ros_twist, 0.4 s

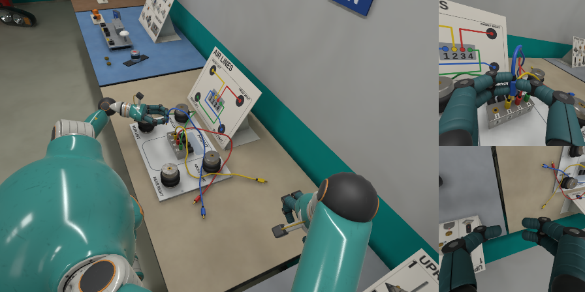R 466 -284 1141, 18 29 -94, 1 95 30, 30, tips 0 -24 130, 12 23 131, -12 23 131. L 384 403 940, 89 -44 -14, -42 -90 14, 5, tips 0 14 130, 12 -7 131, -12 -10 131. Base. Camera 162 -477 1668, 33 63 -70, 91 -41 6

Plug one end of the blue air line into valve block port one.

right_twist: {linear: {x: 0.000, y: 0.000, z: 0.000}, angular: {x: 0.00, y: 0.00, z: 0.00}}
right_gripper: {position: 0.030}
right_thumb: {thumb_x: 0.000, thumb_y: 0.000, thumb_z: 0.000}
right_index: {index_x: 0.000, index_y: 0.000, index_z: 0.000}
right_middle: {middle_x: 0.000, middle_y: 0.000, middle_z: 0.000}
left_twist: {linear: {x: 0.046, y: 0.032, z: -0.113}, angular: {x: 0.20, y: -0.44, z: 0.33}}
left_gripper: {position: 0.000}
left_thumb: {thumb_x: 0.000, thumb_y: -0.003, thumb_z: -0.004}
left_index: {index_x: 0.000, index_y: 0.000, index_z: 0.000}
left_middle: {middle_x: 0.000, middle_y: 0.000, middle_z: 0.000}
cmd_vel: {linear: {x: 0.000, y: 0.000}, angular: {z: 0.000}}
